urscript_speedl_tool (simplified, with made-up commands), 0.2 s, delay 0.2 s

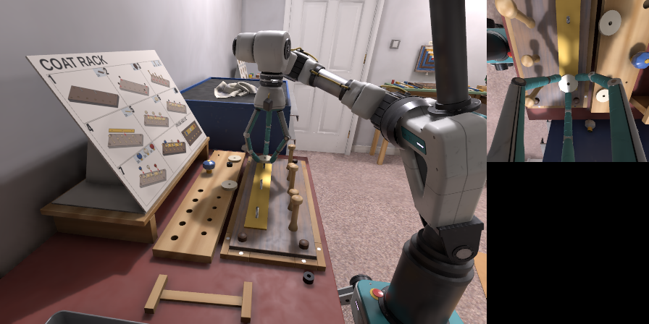R 73 301 683, 0 100 -1, -78 0 62, 37, tips 0 -22 199, 21 12 199, -24 15 199. Base. Camera 362, 1 42 91, 100 -3 0

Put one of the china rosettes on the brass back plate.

speedl(in_tool([0.000, 0.000, 0.000, 0.00, 0.00, 0.00]), a=5)
rq_move(223)
set_thumb([0.000, 0.000, 0.000])
set_index([0.000, -0.005, 0.001])
set_middle([-0.005, -0.005, -0.001])
set_base([0.000, 0.000, 0.00])
